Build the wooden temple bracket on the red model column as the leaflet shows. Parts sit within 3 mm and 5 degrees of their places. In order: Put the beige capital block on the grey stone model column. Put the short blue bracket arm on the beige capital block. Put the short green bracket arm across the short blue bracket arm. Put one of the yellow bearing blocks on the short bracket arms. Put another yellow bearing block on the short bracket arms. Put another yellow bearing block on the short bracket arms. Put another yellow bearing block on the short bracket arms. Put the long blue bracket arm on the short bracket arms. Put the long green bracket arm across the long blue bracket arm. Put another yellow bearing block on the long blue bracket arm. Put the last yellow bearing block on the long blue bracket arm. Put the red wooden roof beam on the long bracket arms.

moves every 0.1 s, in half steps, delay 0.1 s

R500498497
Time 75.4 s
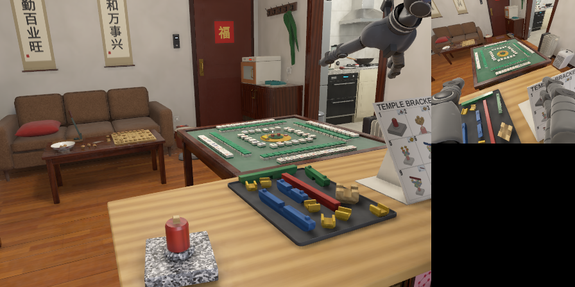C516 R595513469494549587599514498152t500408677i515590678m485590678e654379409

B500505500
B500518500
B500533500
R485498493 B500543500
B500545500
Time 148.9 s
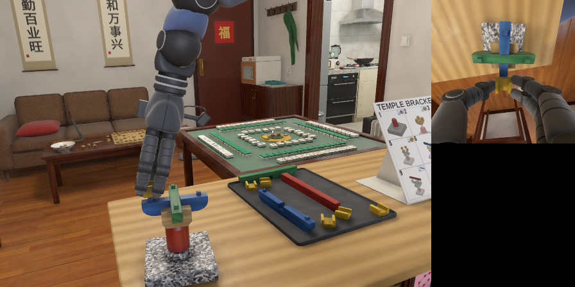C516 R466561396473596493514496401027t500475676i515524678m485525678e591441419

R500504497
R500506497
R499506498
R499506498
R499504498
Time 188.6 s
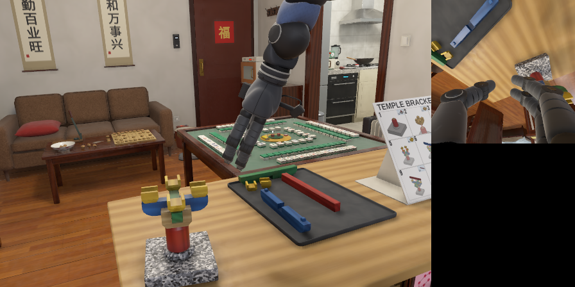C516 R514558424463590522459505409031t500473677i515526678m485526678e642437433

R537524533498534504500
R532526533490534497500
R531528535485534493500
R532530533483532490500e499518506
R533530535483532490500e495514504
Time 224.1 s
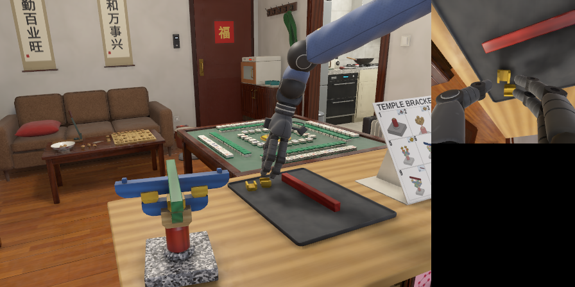C516 R538593492472596497503497400043t500467676i515532679m485532678e645461439

R496528495500498500500
R498526497t500504500i500495500m500495500
R498520497t500505500i500494500
R498516497m500495500e495528504
Rt500501500i500498500m500499500e500522503
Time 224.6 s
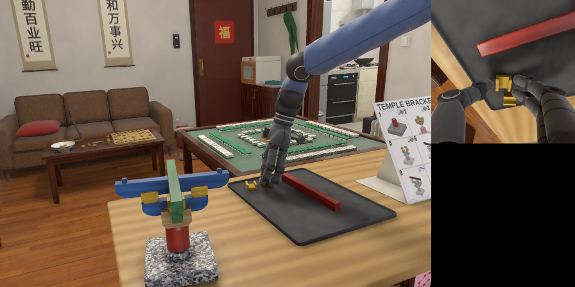C516 R537600491472596496504497400037t500469676i515529679m485529678e643465440

Rt500505499i500496499m500496499
Rt500502500i500498500m500498500
Rt500505499i500495499m500496499
Rt500508498i500493498m500493498
R499494498t500511496i500491497m500491497
R499482498
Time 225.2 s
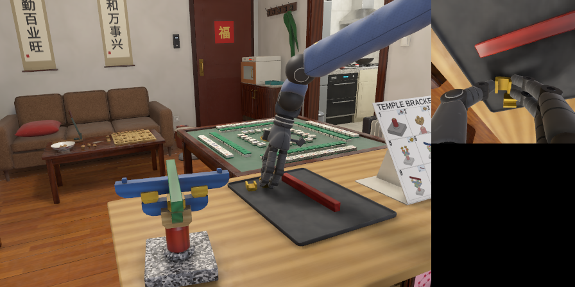C516 R537601491472596496504497400028t500474676i515524678m485524678e644467440

R498466497t500511497i500491498m500491498
R493450490t500510497
R486440481
R476438468505500504500i500491497
R468438457510500507500
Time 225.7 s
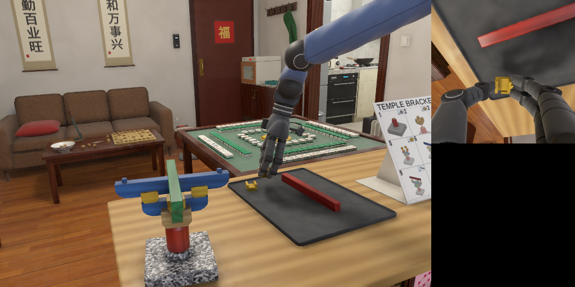C516 R534588488471596498503499400027t500474676i515524678m485524678e647459439

R457440442515502514500e532476496
R449442431520504520500e542480496
R443446423521504525500e540488498
R442450421521504525500
R437450422518502521500
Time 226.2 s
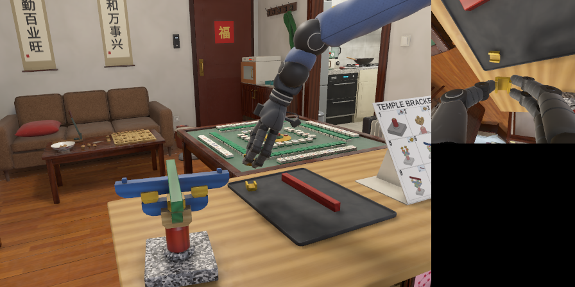C516 R520574470455588516499517402027t500474676i515524678m485524678e656452438

R436452420512500516500
R435452421504498509500e470486497
R437452422498496504500e455474493
R436450423496494501500
R437450422497494500500
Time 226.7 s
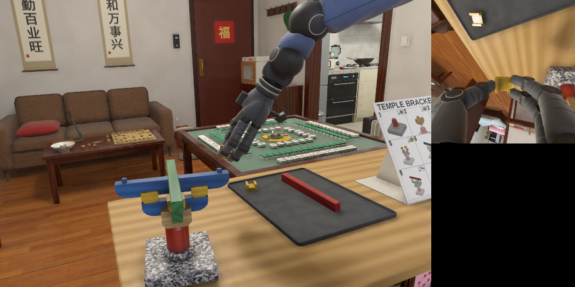C516 R502561450448583519499521402027t500474676i515524678m485524678e648446436

R439452423498494501500
R436452423496494501500e443474487
R435454421494494499500
R433454420495494496500
R433460420492492489500
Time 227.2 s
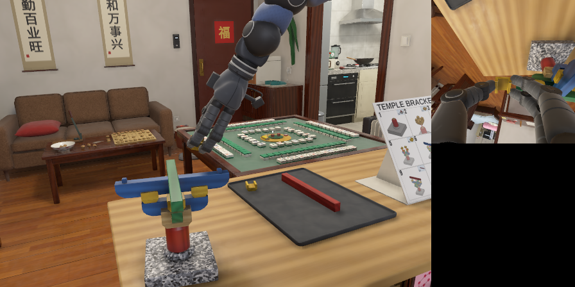C516 R485548429448584513504518402027t500474676i515524678m485524678e631438432

R432464421486490481500e401468466
R428468419482490476500e385470458
R427476417483490473500e374476451
R427486417485490473500
R431496419489492478500
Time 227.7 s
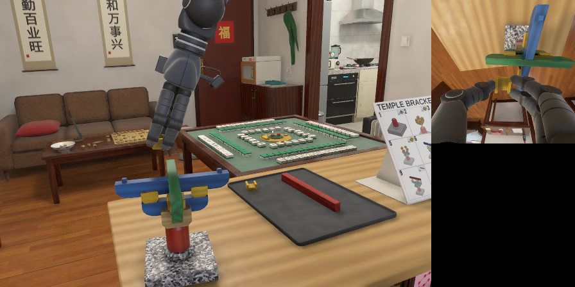C516 R467541407467594496516502401027t500474676i515524678m485524678e601431420

R441508430494494485500
R454518444
R471522464
R486522481
R496512491
